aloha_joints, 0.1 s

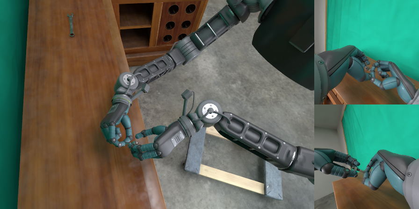R joints 38 13 -14 67 -85 39 153, 735 -96 1055, 26 87 -42, 82 3 58, 0, tips 18 35 106, 20 50 107, 6 45 63, -10 43 56. L joints 73 16 -85 85 2 -61 135, 700 -80 1082, 58 -58 -57, -80 -52 -29, 29, tips 15 -25 124, 24 -69 125, 6 -69 126, -10 -40 66. Torso joints 380. Base. Camera 827 66 1629, -40 -33 -85, -78 62 13
[1.280, 0.273, -1.480, 1.490, 0.035, -1.062, 2.353, 0.31, 0.015, -0.025, 0.124, 0.024, -0.069, 0.125, 0.006, -0.069, 0.126, -0.010, -0.040, 0.066, 0.661, 0.222, -0.241, 1.171, -1.483, 0.685, 2.669, 0.00, 0.018, 0.035, 0.106, 0.020, 0.050, 0.107, 0.006, 0.045, 0.063, -0.010, 0.043, 0.056, 0.380, 0.000, 0.000, 0.000]

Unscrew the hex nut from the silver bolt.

[1.314, 0.369, -1.599, 1.504, -0.280, -0.763, 2.261, 0.31, 0.015, -0.025, 0.124, 0.024, -0.070, 0.125, 0.006, -0.069, 0.126, -0.010, -0.040, 0.066, 0.661, 0.222, -0.241, 1.171, -1.483, 0.685, 2.670, 0.00, 0.021, 0.054, 0.096, 0.024, 0.031, 0.088, 0.006, 0.044, 0.063, -0.010, 0.043, 0.056, 0.380, 0.000, 0.000, 0.000]
